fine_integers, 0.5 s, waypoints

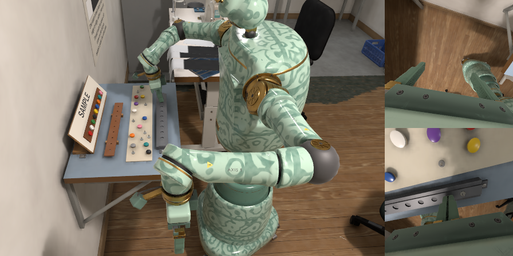R 375 -233 892, -22 1 -98, -3 -100 0, 2. L 365 546 1056, 0 0 -100, 0 -100 0, 110. Base. Camera 400 966 1712, -11 -76 -64, -99 12 3
37463,-23311,89207,-31208,504,3417,210,36465,54588,105638,31413,14,-12,11000,0,0,0

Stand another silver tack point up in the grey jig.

37427,-23234,88666,-31384,494,1434,41,36448,54590,105640,31413,15,-7,11000,-5,-6,-1
